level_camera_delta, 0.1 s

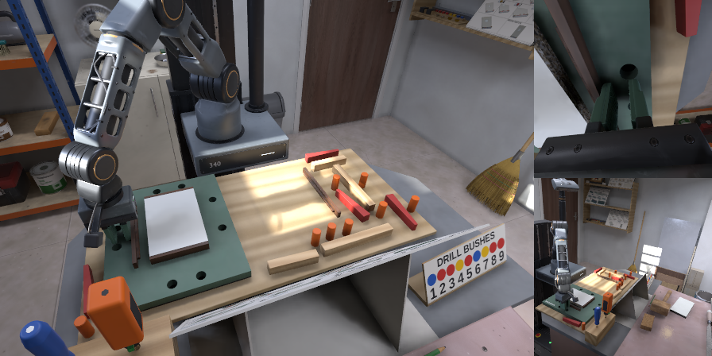R -314 521 446, 0 100 0, -94 0 -35, 18. Base. Camera 1420, 1 63 78, 100 -1 0

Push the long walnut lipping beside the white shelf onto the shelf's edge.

R504503502500500500500 B500500500
